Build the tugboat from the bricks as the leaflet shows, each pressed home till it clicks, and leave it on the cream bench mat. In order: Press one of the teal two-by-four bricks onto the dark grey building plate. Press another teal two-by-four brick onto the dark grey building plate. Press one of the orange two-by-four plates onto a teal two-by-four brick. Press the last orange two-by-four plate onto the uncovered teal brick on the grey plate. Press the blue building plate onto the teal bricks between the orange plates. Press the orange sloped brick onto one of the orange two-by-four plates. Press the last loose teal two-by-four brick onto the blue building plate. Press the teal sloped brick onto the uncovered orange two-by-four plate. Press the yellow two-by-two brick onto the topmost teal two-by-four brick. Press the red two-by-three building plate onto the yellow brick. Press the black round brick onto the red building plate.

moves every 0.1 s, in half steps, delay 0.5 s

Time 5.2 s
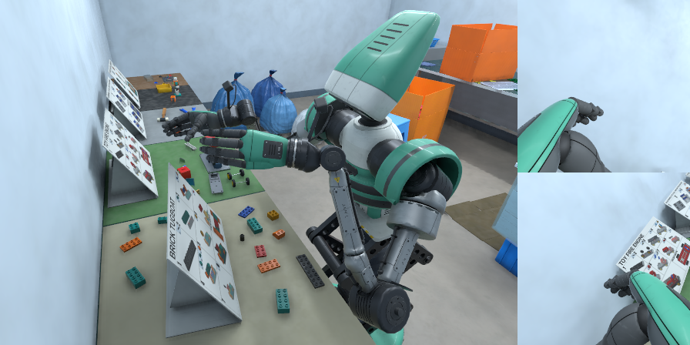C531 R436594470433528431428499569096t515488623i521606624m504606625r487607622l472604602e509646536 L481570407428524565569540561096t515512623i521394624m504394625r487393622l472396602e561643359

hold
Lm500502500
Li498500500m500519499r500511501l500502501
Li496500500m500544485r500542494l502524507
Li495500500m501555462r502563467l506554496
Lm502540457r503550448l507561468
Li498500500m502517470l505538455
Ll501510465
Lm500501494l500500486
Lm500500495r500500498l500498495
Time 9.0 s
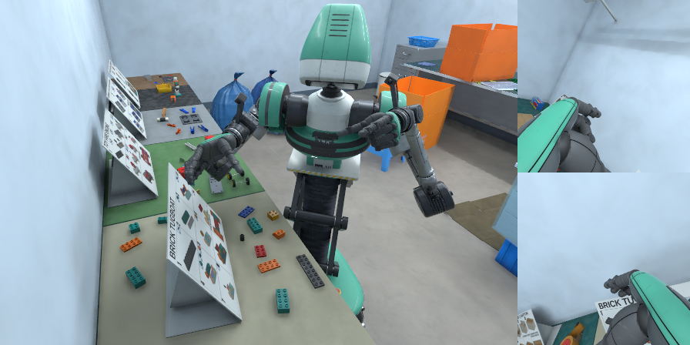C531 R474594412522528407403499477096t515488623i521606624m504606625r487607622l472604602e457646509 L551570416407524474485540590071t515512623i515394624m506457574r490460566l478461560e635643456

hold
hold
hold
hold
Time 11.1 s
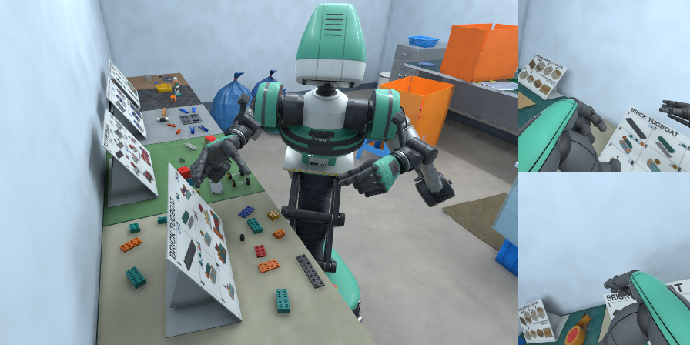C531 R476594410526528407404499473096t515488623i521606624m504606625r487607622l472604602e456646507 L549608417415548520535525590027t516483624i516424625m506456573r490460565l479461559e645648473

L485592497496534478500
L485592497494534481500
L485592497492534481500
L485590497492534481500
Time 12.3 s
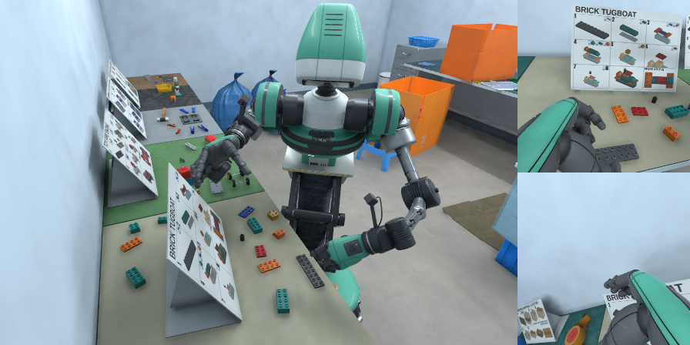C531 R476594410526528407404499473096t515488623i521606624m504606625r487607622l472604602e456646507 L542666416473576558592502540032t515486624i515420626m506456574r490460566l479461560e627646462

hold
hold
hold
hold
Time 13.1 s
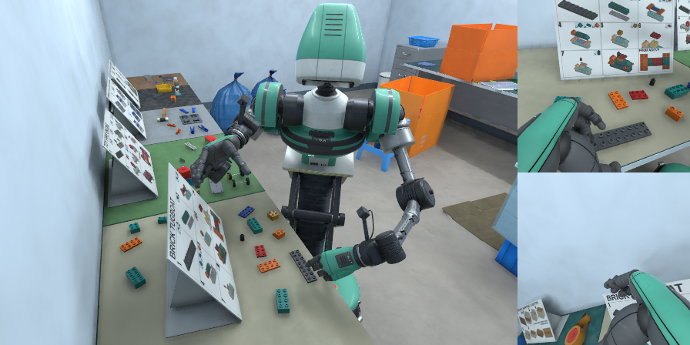C531 R476594410526528407404499473096t515488623i521606624m504606625r487607622l472604602e456646507 L541673416479579558594500534032t515486624i515420626m506456574r490460566l479461560e625647461

L424484539491508498500
L411486546489510496500
L404492549489510496500
L402498550489510496500
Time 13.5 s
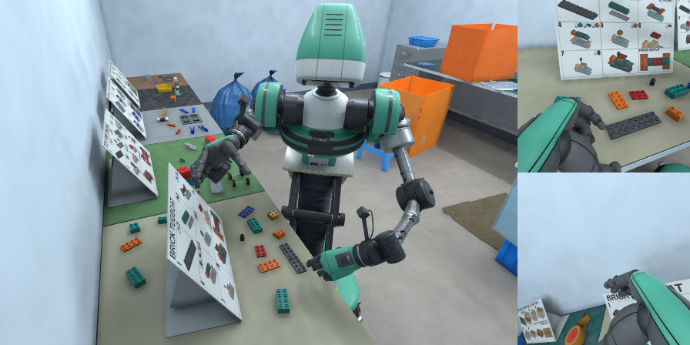C531 R477594410526528408404499473096t515488623i521606624m504606625r487607622l472604602e456646507 L539673417480579557594500533032t515486624i515420626m506456574r490460566l479461560e623647461

L408502549489508498500
L421504542489508498500
L435508535492506500500
L458516523494504499500
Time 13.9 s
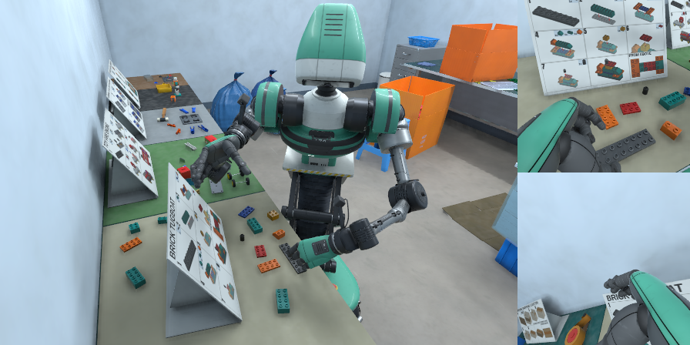C531 R476594410526528407404499473096t515488623i521606624m504606625r487607622l472604602e456646507 L523670426485583553596500527032t515486624i515420626m506456574r490460566l479461560e614647460

L476522513
L491516504
L496506503
hold
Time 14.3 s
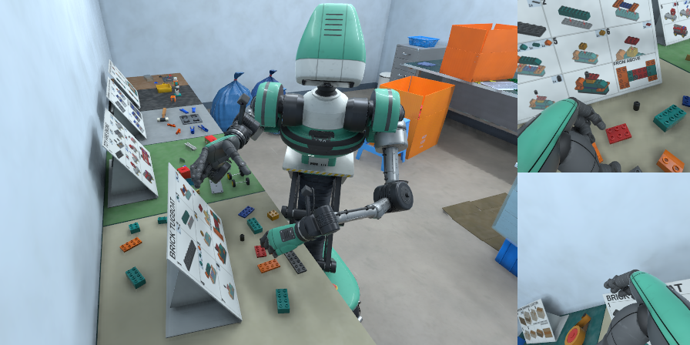C531 R476594410526528407404499473096t515488623i521606624m504606625r487607622l472604602e456646507 L506671435490587548598500521032t515486624i515420626m506456574r490460566l479461560e602646460

hold
L489514504
L479528506500502500500
L479536508
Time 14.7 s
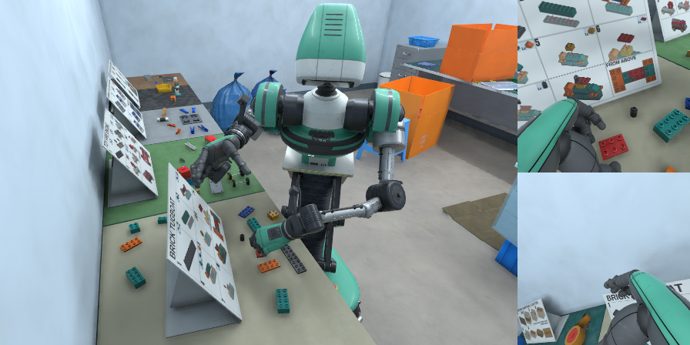C531 R476594410526528407404499473096t515488623i521606624m504606625r487607622l472604602e456646507 L501674437491588546598500520032t515486624i515420626m506456574r490460566l479461560e600647461

L489532504
L496522501
hold
hold
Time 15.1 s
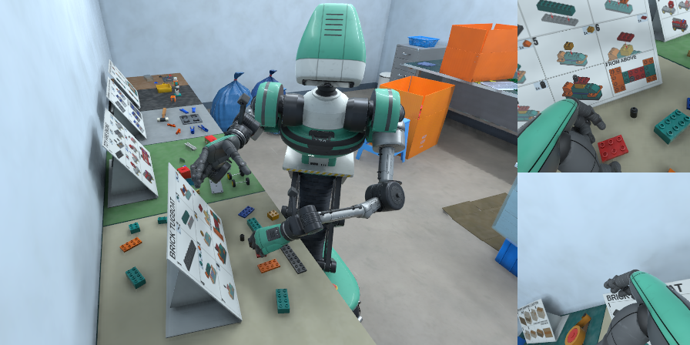C531 R476594410526528407404499473096t515488623i521606624m504606625r487607622l472604602e456646507 L498678438491588546598500519032t515486624i515420626m506456574r490460566l479461560e598647461

hold
hold
L500502500
L502506500
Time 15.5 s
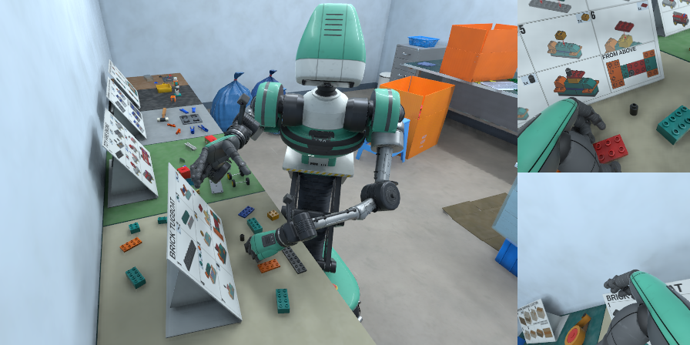C531 R476594410526528407404499473096t515488623i521606624m504606625r487607622l472604602e456646507 L497682438491588546598500519032t515486624i515420626m506456574r490460566l479461560e596648462

L500510502
L500510502
L500500500
hold
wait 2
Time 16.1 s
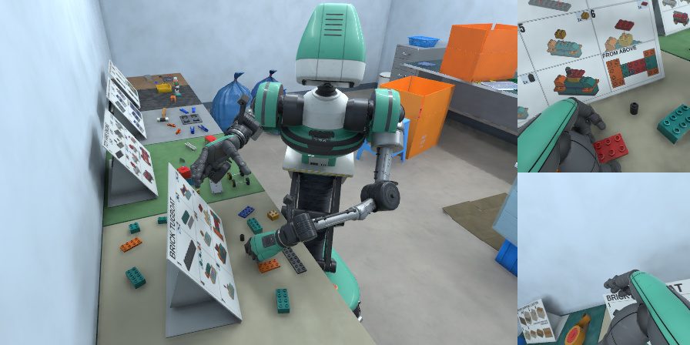C531 R476594410526528407404499473096t515488623i521606624m504606625r487607622l472604602e456646507 L497683438491588546598500519032t515486624i515420626m506456574r490460566l479461560e596648463

Li499500499
hold
L500500502t500497501i500503500
Lt500495500i500505500
Lt500495500
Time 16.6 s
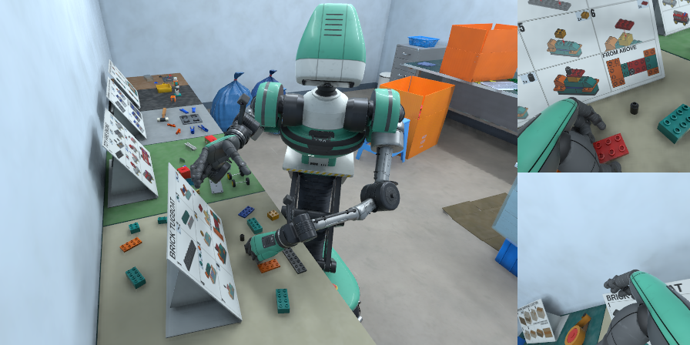C531 R476594410526528407404499473096t515488623i521606624m504606625r487607622l472604602e456646507 L497683438491588546598500519032t515486624i515421625m506456574r490460566l479461560e596648462

Lt500495500i500505500
Lt499496500i500504500
Lt499496500i500504500
Lt499495500i500504500
Li500504500
Lt499495500i500504500
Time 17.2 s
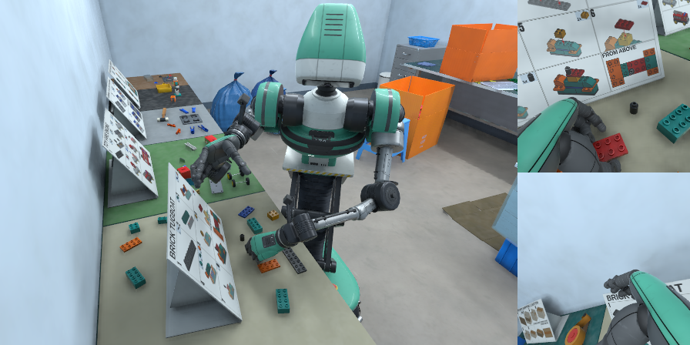C531 R476594410526528407404499473096t515488623i521606624m504606625r487607622l472604602e456646507 L497683438491588546598500519026t516482624i515425625m506456574r490460566l479461560e596648463

Lt499494500i500504500
Li500504500
L500500500t499494499i500505500
Lt499496499i500502500
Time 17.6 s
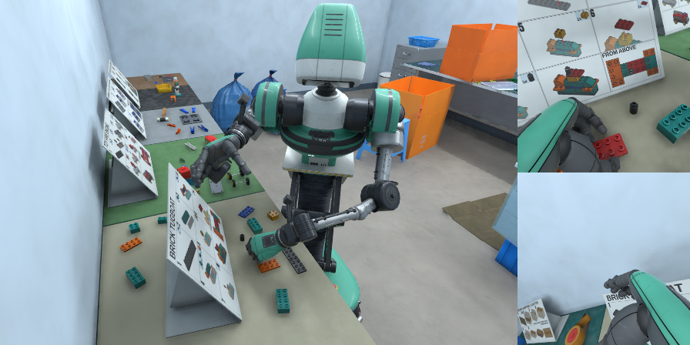C531 R476594410526528407404499473096t515488623i521606624m504606625r487607622l472604602e456646507 L497683438491588546598500519020t516479625i515430625m506456574r490460566l479461560e596648463

L498500502t500495499i501503499m500500498r500500498l500500498
L496500511m500500497r500500497
L494500522m500500497l500500497
L493502528m500500497r500499498
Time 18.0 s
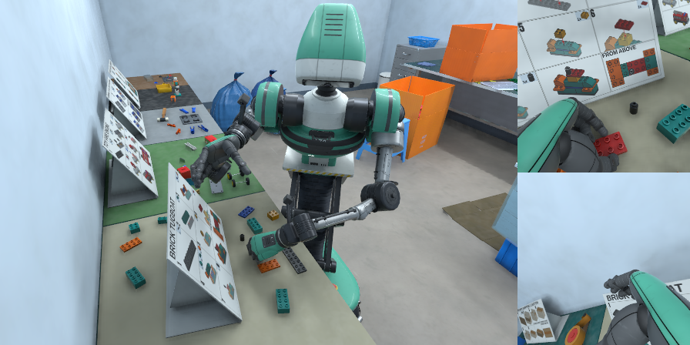C531 R476594410526528407404499473096t515488623i521606624m504606625r487607622l472604602e456646507 L497682438491588546598500519014t516475625i515434626m506456574r490460566l479461560e597648463

L493500526
L495500517
hold
Lr500500499l501499499
hold
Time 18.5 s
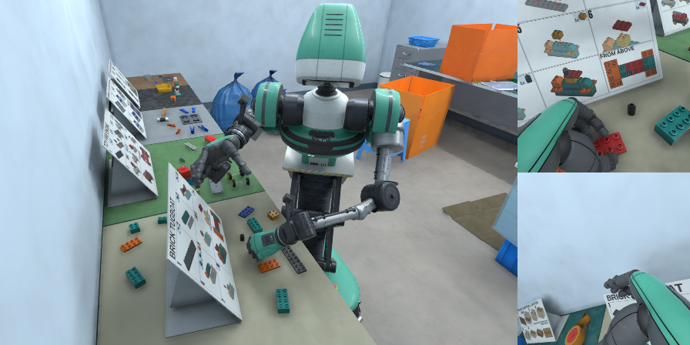C531 R476594410526528408404499473096t515488623i521606624m504606625r487607622l472604602e456646507 L496682441491588546598500519013t516474625i516434625m506456571r490460563l478461557e597649464

hold
Lt500501499i499497500m500500501r500500501l500500501
L500504502t500508500i499490501m500500502r500500502l500501502
Lt500513500i499486500m500500502r500501503l500502503
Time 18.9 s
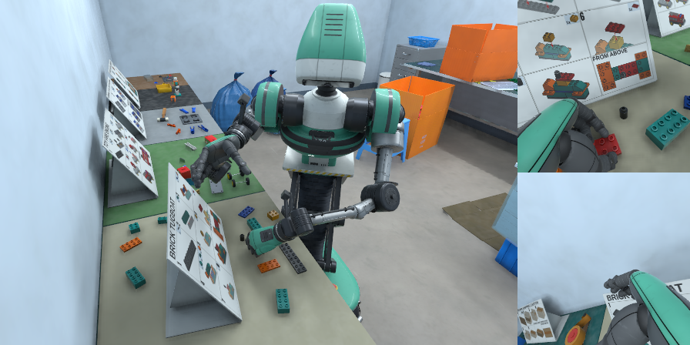C531 R476594410526528407404499473096t515488623i521606624m504606625r487607622l472604602e456646507 L496682444491588546598500519012t515473624i516436625m506456569r490459562l479460556e597650464

L500500500t500512500m500500502r500501503l500501503
Lt500509500i500492500m500500503r500500502
L500492498t500506500i500497500
L500474500t500501500
L499454504t500499500
L500444520500494500500
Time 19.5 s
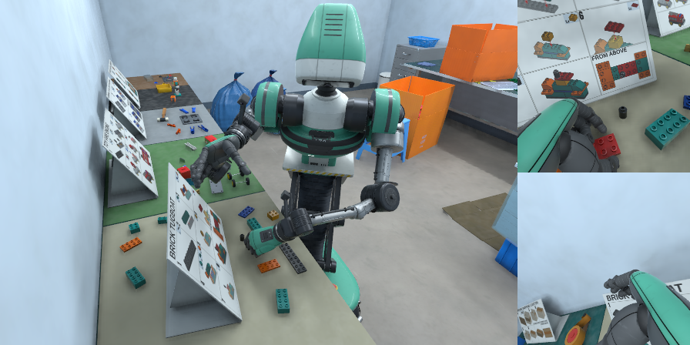C531 R476594411526528407404499473096t515488623i521606624m504606625r487607622l472604602e456646507 L496683444491588546598500519030t515485624i515422625m506456572r490460565l479462559e597650464

L502444540500486500500
L503458569500478500500
L503474587500472500500
L501486589500472500500
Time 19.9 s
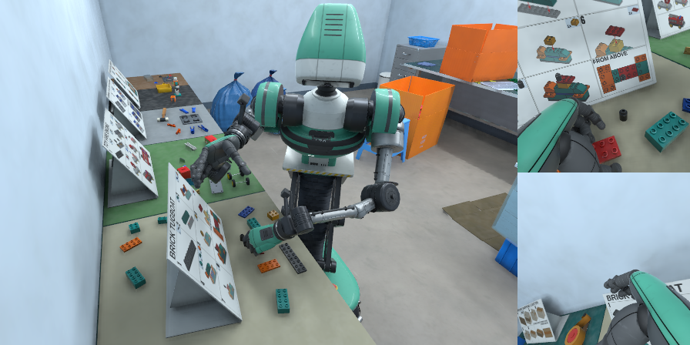C531 R476594410526528407404499473096t515488623i521606624m504606625r487607622l472604602e456646507 L496678444491588546598500519034t515487624i515420625m506456574r490460566l478461559e597649463

L502494573500476500500
L501508549500484500500
L501520526502492500500
L500516510
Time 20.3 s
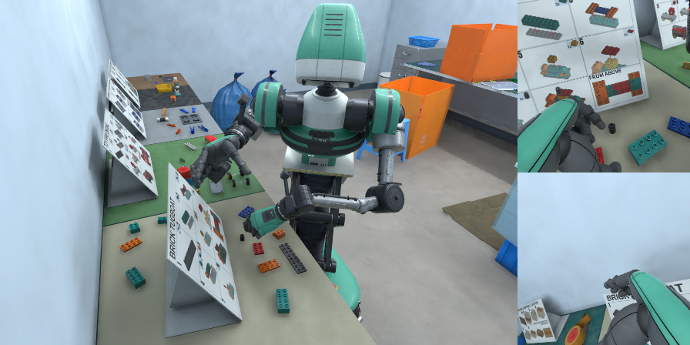C531 R476594410526528408404499473096t515488623i521606624m504606625r487607622l472604602e456646507 L496669456484588544594500533033t515486624i515420625m506456574r490460566l478461559e603653466

hold
hold
hold
L492514502
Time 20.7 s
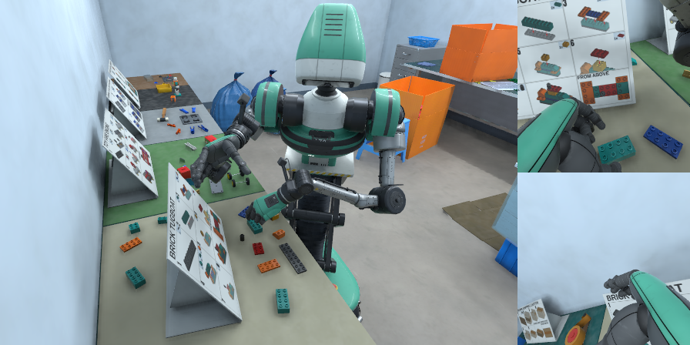C531 R476594411526528407404499473096t515488623i521606624m504606625r487607622l472604602e456646507 L496670467479588542589500545033t515486624i515420625m506456574r490460566l478461559e607658472

L485530505
L485540505
L490538502
L496534501
L498524502
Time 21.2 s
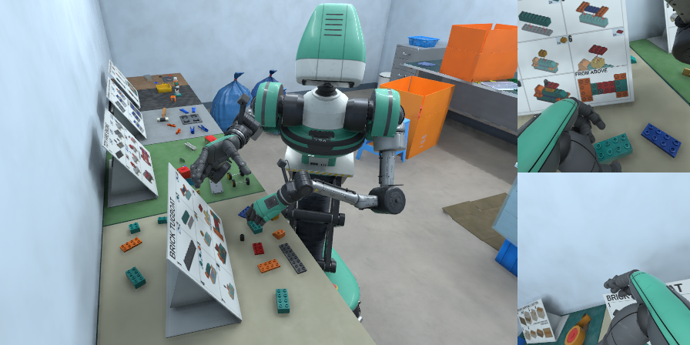C531 R476594410526528407404499473096t515488623i521606624m504606625r487607622l472604602e456646507 L496672467479588542589500545033t515486624i515420625m506456574r490460566l478461559e607658472

L500514500
hold
hold
hold
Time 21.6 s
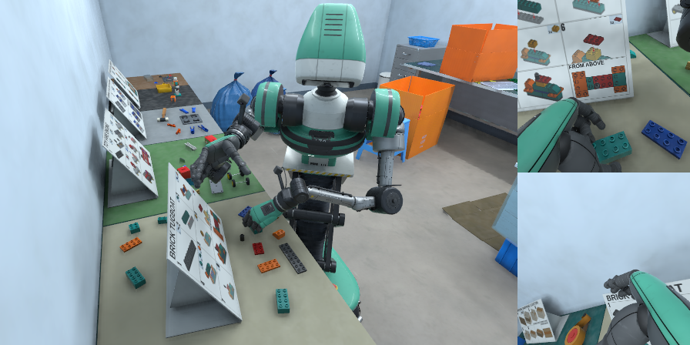C531 R476594410526528407404499473096t515488623i521606624m504606625r487607622l472604602e456646507 L493680468479588542589500545033t515486624i515420625m506456574r490460566l478461559e606660474

Lt500495500i500505500
hold
Li500505500
Lt500496500i500504500
Li500504500
Lt500496500i500504500
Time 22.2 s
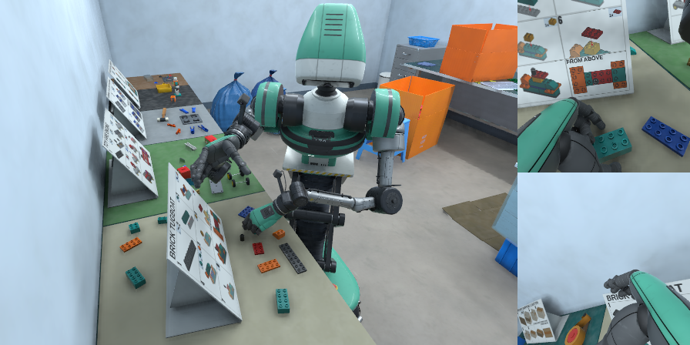C531 R476594410526528407404499473096t515488623i521606624m504606625r487607622l472604602e456646507 L493681468479588542589500545033t515486624i515420625m506456574r490460566l478461559e606660475

Lt500496500i500504500
Lt500496500i500504500
Lt500496500i500504500
Lt500496500i500504500
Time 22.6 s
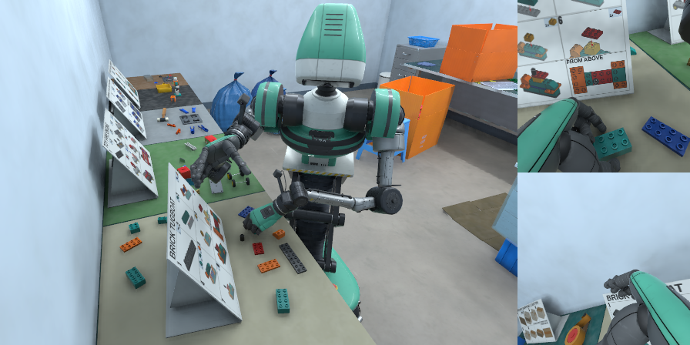C531 R476594410526528407404499473096t515488623i521606624m504606625r487607622l472604602e456646507 L493681468479588542589500545024t515481624i515426625m506456574r490460566l478461559e606660475

Lt499500500i500501500
Lt500493498i501507498m500500499r500500499l500500499
Lt501486496i502514496m500500497r500500497l501500497
Lt502482495i503517495
